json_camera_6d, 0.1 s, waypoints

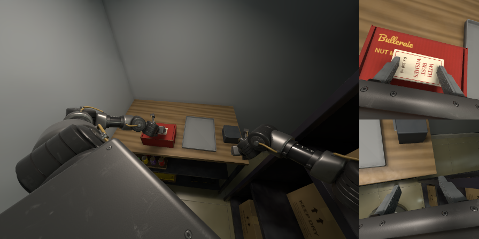R 342 182 698, 27 33 90, 96 -14 -23, 80. L -147 73 906, 7 10 99, 99 8 -8, 80. Base. Head 40 46. Camera 814, 0 -69 -72
{"right": {"position": [0.342, 0.182, 0.698], "rotation": [-0.052, -0.932, 0.360, 0.961, -0.145, -0.235], "gripper": 0.080}, "left": {"position": [-0.147, 0.073, 0.906], "rotation": [0.092, -0.991, 0.093, 0.993, 0.085, -0.082], "gripper": 0.080}, "base": [0.000, 0.000, 0.000], "head": [0.699, 0.804]}

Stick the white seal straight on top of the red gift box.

{"right": {"position": [0.342, 0.181, 0.700], "rotation": [-0.052, -0.931, 0.361, 0.961, -0.145, -0.235], "gripper": 0.080}, "left": {"position": [-0.147, 0.075, 0.909], "rotation": [0.089, -0.990, 0.106, 0.993, 0.081, -0.082], "gripper": 0.018}, "base": [0.000, 0.000, 0.000], "head": [0.682, 0.804]}
